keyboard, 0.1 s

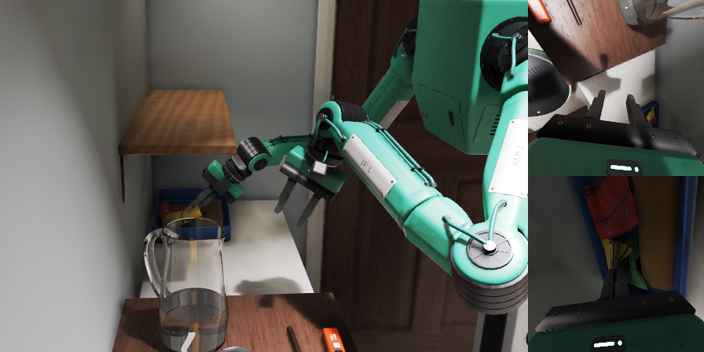R -168 540 1467, -72 70 -2, 69 72 4, 3. L 62 397 1044, -39 90 17, -84 -43 33, 40. Base. Camera 618, 1 30 96, 100 -2 0

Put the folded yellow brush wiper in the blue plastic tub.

R> d3 f3 l1
